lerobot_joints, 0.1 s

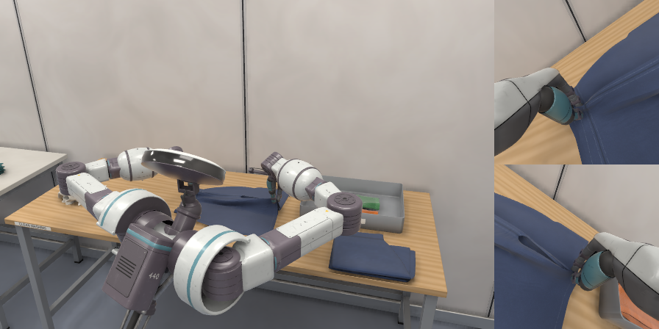R joints 130 17 -89 91 63 -68 55, 824 162 870, -1 0 -100, 91 41 0, 0, tips 22 50 152, 30 70 155, 6 68 153. L joints -36 92 74 114 61 -67 57, 682 556 839, -1 -1 -100, -91 -42 1, 0, tips 22 -46 154, 31 -67 156, 6 -66 155. Torso joints 253. Base. Camera -570 -907 1799, 69 61 -40, 66 -75 -2
{"right_j1.pos": 129.7, "right_j2.pos": 17.4, "right_j3.pos": -89.0, "right_j4.pos": 91.3, "right_j5.pos": 63.0, "right_j6.pos": -68.3, "right_j7.pos": 54.8, "right_grip.pos": 0, "right_thumb_x.pos": 22.5, "right_thumb_y.pos": 49.7, "right_thumb_z.pos": 151.8, "right_index_x.pos": 29.9, "right_index_y.pos": 69.7, "right_index_z.pos": 154.5, "right_middle_x.pos": 6.0, "right_middle_y.pos": 67.6, "right_middle_z.pos": 152.7, "left_j1.pos": -36.4, "left_j2.pos": 91.9, "left_j3.pos": 73.7, "left_j4.pos": 114.0, "left_j5.pos": 60.7, "left_j6.pos": -67.4, "left_j7.pos": 56.8, "left_grip.pos": 0, "left_thumb_x.pos": 21.8, "left_thumb_y.pos": -46.1, "left_thumb_z.pos": 154.2, "left_index_x.pos": 30.6, "left_index_y.pos": -67.3, "left_index_z.pos": 155.9, "left_middle_x.pos": 6.0, "left_middle_y.pos": -66.3, "left_middle_z.pos": 155.4, "t1.pos": 253.1, "forward.pos": 0.0, "left.pos": 0.0, "turn_left.pos": 0.0}

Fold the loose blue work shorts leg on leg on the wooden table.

{"right_j1.pos": 129.8, "right_j2.pos": 17.3, "right_j3.pos": -88.8, "right_j4.pos": 91.2, "right_j5.pos": 63.3, "right_j6.pos": -68.5, "right_j7.pos": 54.6, "right_grip.pos": 0, "right_thumb_x.pos": 23.3, "right_thumb_y.pos": 61.7, "right_thumb_z.pos": 147.7, "right_index_x.pos": 29.4, "right_index_y.pos": 58.8, "right_index_z.pos": 150.5, "right_middle_x.pos": 6.2, "right_middle_y.pos": 67.1, "right_middle_z.pos": 152.7, "left_j1.pos": -35.1, "left_j2.pos": 91.3, "left_j3.pos": 74.3, "left_j4.pos": 114.9, "left_j5.pos": 61.0, "left_j6.pos": -68.5, "left_j7.pos": 56.4, "left_grip.pos": 0, "left_thumb_x.pos": 23.3, "left_thumb_y.pos": -67.3, "left_thumb_z.pos": 146.8, "left_index_x.pos": 29.3, "left_index_y.pos": -51.8, "left_index_z.pos": 150.0, "left_middle_x.pos": 6.5, "left_middle_y.pos": -59.5, "left_middle_z.pos": 151.7, "t1.pos": 253.2, "forward.pos": 0.1, "left.pos": -0.2, "turn_left.pos": 0.0}
